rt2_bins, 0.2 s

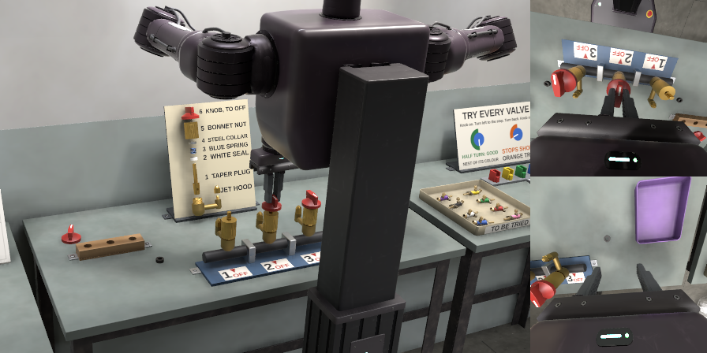R 304 -277 155, 0 0 -100, 0 -100 0, 64. L 263 4 168, 0 0 -100, -7 100 0, 12. Base. Camera -1121 741 896, 82 -42 -40, -43 -90 6

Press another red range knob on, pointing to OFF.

0 128 128 128 128 128 128 106 128 128 127 128 128 128 255 128 128 128
